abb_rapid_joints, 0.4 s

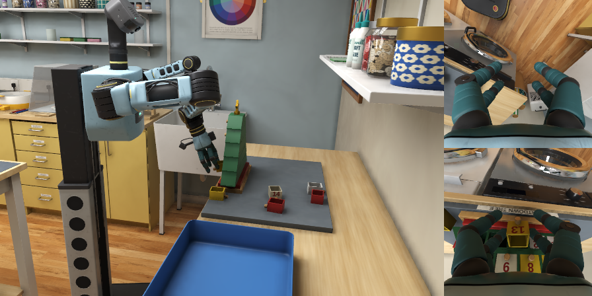R joints 102 11 -114 119 67 -76 30, 388 -2 946, 40 -6 -91, 13 99 -1, 48, tips 18 -32 131, 19 32 131, -19 26 133, -19 -26 133. L joints 122 105 -103 131 96 -109 -45, 303 400 1081, -1 0 -100, -30 95 0, 50, tips 19 33 131, 19 -33 131, -19 -33 131, -19 33 131. Torso joints 742. Base. Camera 313 -1292 1417, 8 95 -30, 100 -8 2
T_ROB_R: MoveAbsJ [101.8,11.3,-114.4,118.7,67.3,-76.4,29.9], vmax, fine, tool0;
T_ROB_R: g_MoveTo 48.0;
T_ROB_R: Set_thumb [18.3,-32.1,131.4];
T_ROB_R: Set_index [18.6,32.1,131.2];
T_ROB_R: Set_middle [-18.6,25.5,132.9];
T_ROB_R: Set_ring [-18.6,-25.8,132.9];
T_ROB_L: MoveAbsJ [121.7,105.1,-102.7,131.3,96.1,-109.1,-44.5], vmax, fine, tool0;
T_ROB_L: g_MoveTo 49.5;
T_ROB_L: Set_thumb [18.6,32.9,130.8];
T_ROB_L: Set_index [18.6,-32.9,130.9];
T_ROB_L: Set_middle [-18.6,-33.1,131.3];
T_ROB_L: Set_ring [-18.6,33.2,131.2];
Set_torso [742.2];
Set_base [0.0,0.0,0.0];

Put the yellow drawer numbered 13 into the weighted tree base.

T_ROB_R: MoveAbsJ [100.1,13.5,-109.5,109.1,79.4,-76.2,22.3], vmax, fine, tool0;
T_ROB_R: g_MoveTo 47.9;
T_ROB_R: Set_index [18.6,31.5,131.1];
T_ROB_R: Set_middle [-18.6,12.4,129.9];
T_ROB_R: Set_ring [-18.6,-13.0,130.1];
T_ROB_L: g_MoveTo 48.7;
T_ROB_L: Set_thumb [18.6,33.0,130.8];
T_ROB_L: Set_index [18.6,-33.1,130.9];
T_ROB_L: Set_middle [-18.6,-32.9,131.3];
T_ROB_L: Set_ring [-18.6,32.9,131.1];
Set_base [0.1,-0.1,0.0];
